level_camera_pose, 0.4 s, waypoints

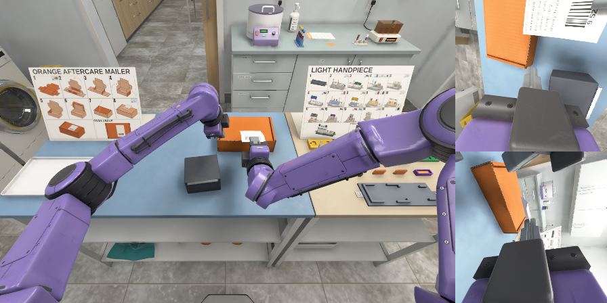R 85 457 445, 0 23 97, 0 -97 23, 0. L -25 489 510, 18 91 36, -2 37 -93, 0. Base. Head 0 49. Camera 630, 0 75 66, 100 0 0
R521614361500523597500403523000 L494622377518591536498537407000 B500500500 E500500

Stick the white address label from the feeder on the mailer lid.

R524614363501523597500403523000
